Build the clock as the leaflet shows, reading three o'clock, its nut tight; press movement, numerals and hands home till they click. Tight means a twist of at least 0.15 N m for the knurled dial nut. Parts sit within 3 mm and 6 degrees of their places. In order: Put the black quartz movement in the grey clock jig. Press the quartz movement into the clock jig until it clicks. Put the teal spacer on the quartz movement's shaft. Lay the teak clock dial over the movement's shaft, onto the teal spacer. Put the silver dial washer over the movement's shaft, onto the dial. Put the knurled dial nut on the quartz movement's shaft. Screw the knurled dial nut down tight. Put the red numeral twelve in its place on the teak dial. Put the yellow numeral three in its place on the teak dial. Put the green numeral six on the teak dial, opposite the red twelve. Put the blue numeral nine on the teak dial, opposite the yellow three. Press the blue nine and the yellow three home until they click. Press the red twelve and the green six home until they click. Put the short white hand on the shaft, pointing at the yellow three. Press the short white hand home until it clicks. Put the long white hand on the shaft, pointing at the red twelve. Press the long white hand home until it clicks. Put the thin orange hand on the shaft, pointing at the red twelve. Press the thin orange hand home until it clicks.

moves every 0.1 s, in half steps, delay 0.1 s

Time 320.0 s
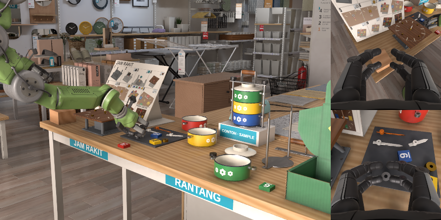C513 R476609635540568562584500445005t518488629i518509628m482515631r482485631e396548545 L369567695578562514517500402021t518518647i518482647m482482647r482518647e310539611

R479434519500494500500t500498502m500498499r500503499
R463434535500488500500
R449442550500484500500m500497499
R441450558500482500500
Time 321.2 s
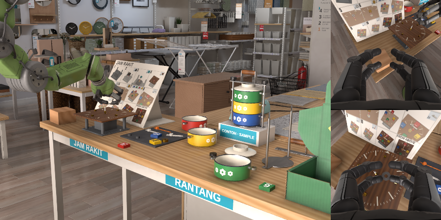C513 R443583667519567571596500474011t518486631i518513630m482515632r482485631e397542553 L369567695578562514517500402021t518518647i518482647m482482647r482518647e310539611

R485512511
R497510498
Rm500493497r500507497
Rm500493496r500507496
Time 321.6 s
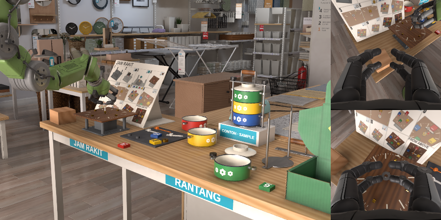C513 R438584672516567572598500479011t518486631i518513630m482515631r482485632e398542555 L369568695578562514517500402021t518518647i518482647m482482647r482518647e310539611

R501500498
Rm500492496
R500504500r500508496
R498510499r500508495
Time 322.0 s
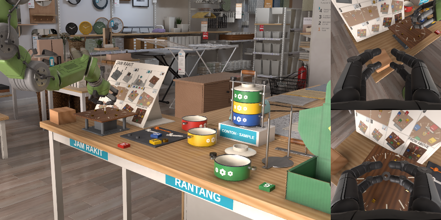C513 R438584672515567572598500479011t518486631i518513630m482515631r482485632e398542555 L369567695578562514517500402021t518518647i518482647m482482647r482518647e310539611

R500520497m500492495
R500528497m500491495r500509495
R500530497r500509495
R498528499
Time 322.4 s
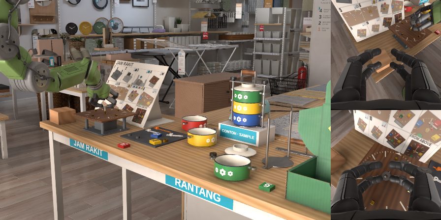C513 R438589672515567572598500479011t518486631i518513630m482515631r482485631e398543556 L369567695578562514517500402021t518518647i518482647m482482647r482518647e310539611

R500522497m500490495r500510494
R500518497
R500522497
R500524497
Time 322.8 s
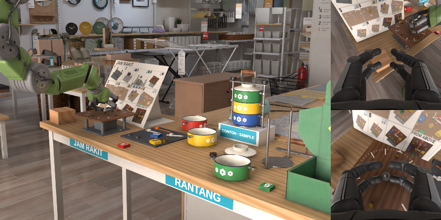C513 R438592672516567573598500479011t518486631i518513630m482515630r482484630e398544556 L369567695578562514517500402021t518518647i518482647m482482647r482518647e310539611

Rm500489495r500511496
Rm500498499r500502500
Rm500500501r500500502
Rm500501502r500499503
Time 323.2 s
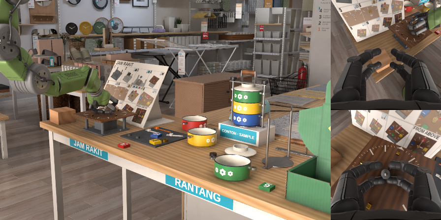C513 R438595672515568572598501479011t518486631i518513630m482509627r482490627e398544556 L369568695578562514517500402021t518518647i518482647m482482647r482518647e310539611

Rm500502502
Rt500497500i500504500m500507502r500494503
Rt500491500i500509500m500514502r500487503
Rt500489500i500511500m500518502r500482502
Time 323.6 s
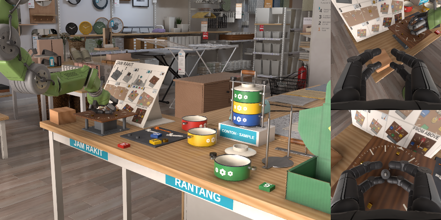C513 R438595672515567572598501479012t518486631i518514630m482510629r482489629e398544556 L369567695578562514517500402021t518518647i518482647m482482647r482518647e310539611

Rm500517501r500483502
Rm500513501r500486501
Rt500499500m500509501
Rr500494501
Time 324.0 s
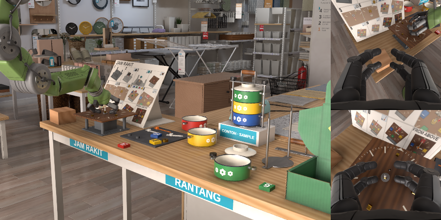C513 R438594672515567572598501479033t518475631i518524630m482528630r482473630e398544556 L369567695578562514517500402021t518518647i518482647m482482647r482518647e310539611

Rm500502501r500497501
Rm500500501r500499501
Rm500499501r500501501
Rm500498502r500502502
Rm500497502r500503501
Rm500496501r500504501
R500502497t500501500r500504500
R500492497t500501499i500496499m500495498r500505498
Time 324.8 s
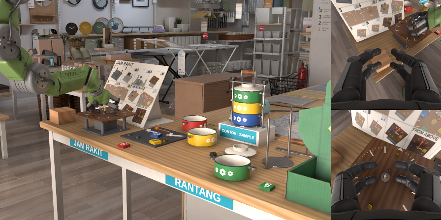C513 R438594672516567573598500479034t518475631i518525630m482529631r482471631e398544556 L369567695578562514517500402021t518518647i518482647m482482647r482518647e310539611

R508482489500502500500t500507497i500486495m500486494r500514494
R537478470503508500500t500513494i500479489m500479489r500521489
R563484450503516500500t500498501i500504501m500501501r500498501
R578490440501520498500i500512505m500509505
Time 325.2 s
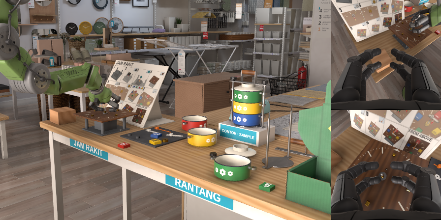C513 R442592669517567572597500476015t518482628i518513626m482516626r482485626e398544554 L369568695578562513517500402021t518518647i518482647m482482647r482518647e310539611

R582494438501522498500r500488506
R583494439503522500500
R582498441501522498500
R581502440501522498500
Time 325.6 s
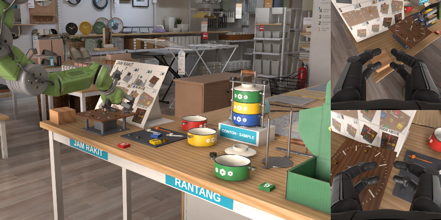C513 R460590656528566570592501462033t518475630i518524630m482524631r482476630e398544550 L369567695578562514517500402021t518518647i518482647m482482647r482518647e310539611

R581506440501522498500
R581512440501520498500
R581516440501520498500
R579522439501522498500
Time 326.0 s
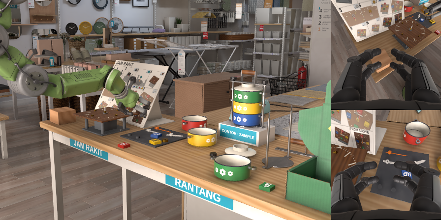C513 R478592644539565565585501448034t518475630i518525631m482524631r482476631e399544548 L369567695578562514517500402021t518518647i518482647m482482647r482518647e310539611

R578524440500522497500
R578526440500522497500
R573524444501520498500
R557518455501516498500
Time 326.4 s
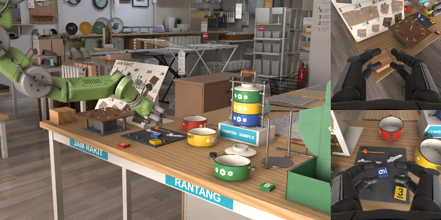C513 R496597630549564559576500435034t518475630i518525631m482524631r482476631e403546549 L369567695578562514517500402021t518518647i518482647m482482647r482518647e310539611

R539510469500512497500
R519504484
R504502495500502500500
R498498499
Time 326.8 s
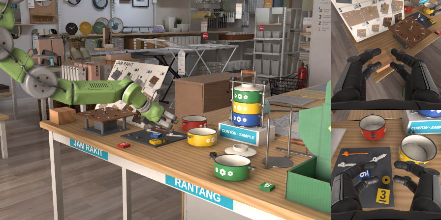C513 R505600623555563555571500429034t518475630i518525631m482524631r482476631e406546550 L369567695578562514517500402021t518518647i518482647m482482647r482518647e310539611

hold
R498502499
R497512498
R497522498
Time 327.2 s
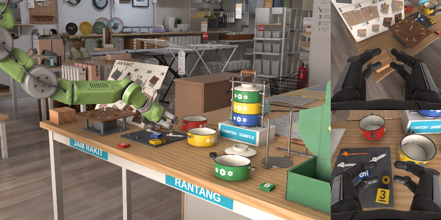C513 R505600623555563555570500429034t518475630i518525631m482524631r482476631e406546550 L369567695578562514517500402021t518518647i518482647m482482647r482518647e310539611

R496530499
R496532499
R497532498
R500524497
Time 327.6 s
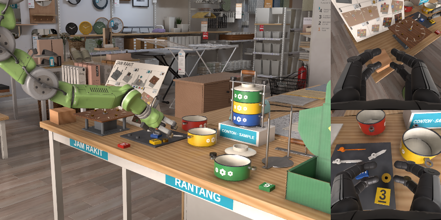C513 R505607623555564555570500429034t518475630i518525631m482524631r482476631e407547550 L369567695578562514517500402021t518518647i518482647m482482647r482518647e310539611

R500516497
R498510499
hold
hold
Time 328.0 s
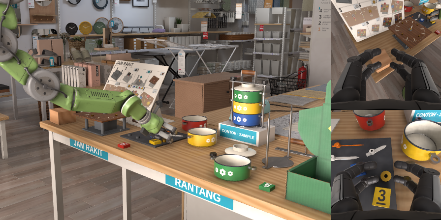C513 R505611623555563555570500429034t518475630i518525631m482524631r482476631e408548550 L369567695578562514517500402021t518518647i518482647m482482647r482518647e310539611

Rt500502500i500499500m500499500r500501500
Rt500506500i500495500m500495500r500505500
hold
Ri500495500m500495500r500505500
Rt500502500i500495500m500495500r500505500
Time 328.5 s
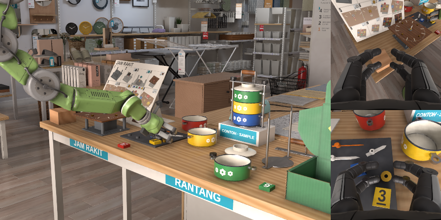C513 R505611623555563555570500429025t518480630i518521631m482521631r482479631e408548551 L369567695578562514517500402021t518518647i518482647m482482647r482518647e310539611

Ri500495500m500496500r500504500
Rt500502500i500497500m500499500r500500499
Rt500499500m500498499r500502499
Rt500504497i500491495m500489494r500511494
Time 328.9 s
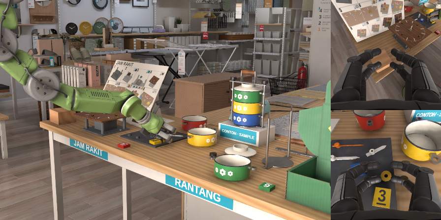C513 R505611623555563555570500429018t518482631i518516631m482518631r482482631e408548551 L369567695578562514517500402021t518518647i518482647m482482647r482518647e310539611

Rt500511493i500482489m500480488r500521489
Rt500515491i500478485m500475484r500525484
Rt500509495i500487492m500477485r500523485
Rt500494505i500512508m500498501r500502501
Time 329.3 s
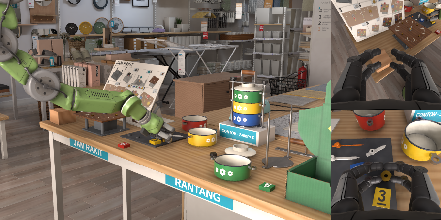C513 R505611623555563555570500429000t518490625i518503623m482518630r482483630e408548551 L369567695578562514517500402021t518518647i518482647m482482647r482518647e310539611

hold
Rm500497500
R498490499t500498502
R498480499m500496499r500503499
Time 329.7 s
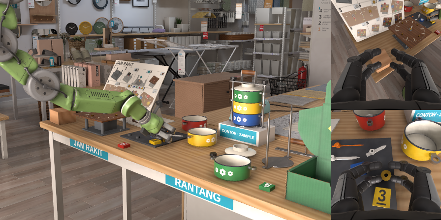C513 R505611623555563555570500429012t518485630i518513630m482518632r482483632e408548551 L369567695578562514517500402021t518518647i518482647m482482647r482518647e310539611

R482468512500492500500i500501500
R456462530500480500500r500504498
R436460545500470500500m500496498
R424464554500464500500r500505498
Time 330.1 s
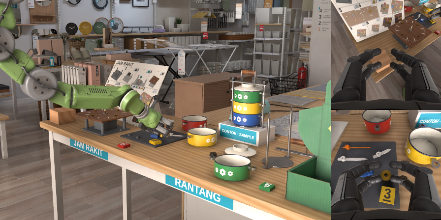C513 R500605627551563558575500434015t518485631i518515631m482517632r482482632e405547549 L369567695578562514517500402021t518518647i518482647m482482647r482518647e310539611

R420468556500462500500r500505497
R422470557500460500500m500495498r500506497
R422470557502460501500
R422468557502460501500m500495497r500506496
